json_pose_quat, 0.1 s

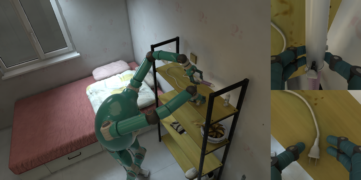R 569 201 1179, 17 53 -83, 97 5 23, 39, tips 0 -29 145, 12 28 147, -12 28 146. L 551 371 1241, 59 4 -81, 50 77 40, 27, tips 0 22 145, 12 -22 146, -12 -22 146. Camera 654 -923 2219, -36 69 -63, 92 36 -13
{"right": {"position": [0.569, 0.201, 1.179], "rotation": [0.118, -0.635, -0.716, -0.266], "gripper": 0.039, "thumb": [0.000, -0.029, 0.145], "index": [0.012, 0.028, 0.147], "middle": [-0.012, 0.028, 0.146]}, "left": {"position": [0.551, 0.371, 1.241], "rotation": [0.285, 0.317, 0.896, 0.122], "gripper": 0.027, "thumb": [0.000, 0.022, 0.145], "index": [0.012, -0.022, 0.146], "middle": [-0.012, -0.022, 0.146]}}

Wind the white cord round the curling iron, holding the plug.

{"right": {"position": [0.568, 0.196, 1.179], "rotation": [0.126, -0.651, -0.702, -0.259], "middle": [-0.012, 0.027, 0.146]}, "left": {"position": [0.551, 0.371, 1.242], "gripper": 0.012, "thumb": [0.000, 0.000, 0.136], "index": [0.012, -0.004, 0.140], "middle": [-0.012, -0.003, 0.139]}}
